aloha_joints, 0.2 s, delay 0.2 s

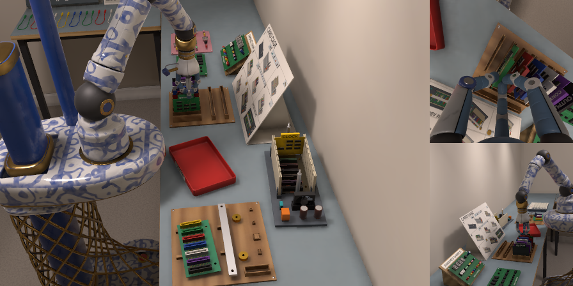R joints -45 37 13 104 -13 44 -25, 319 363 101, -2 -7 -100, -1 100 -7, 5, tips 0 -13 146, 6 6 144, -7 6 144. Torso joints 576. Base. Camera 320 -1063 1003, 5 78 -63, 100 -9 -3
[-0.780, 0.649, 0.234, 1.819, -0.227, 0.769, -0.442, 0.03, 0.000, -0.013, 0.146, 0.006, 0.006, 0.144, -0.007, 0.006, 0.144, 0.576, 0.000, 0.000, 0.000]

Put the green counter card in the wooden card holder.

[-0.780, 0.648, 0.234, 1.819, -0.227, 0.768, -0.442, 0.07, 0.000, -0.016, 0.147, 0.009, 0.008, 0.145, -0.009, 0.008, 0.145, 0.576, 0.000, 0.000, 0.000]
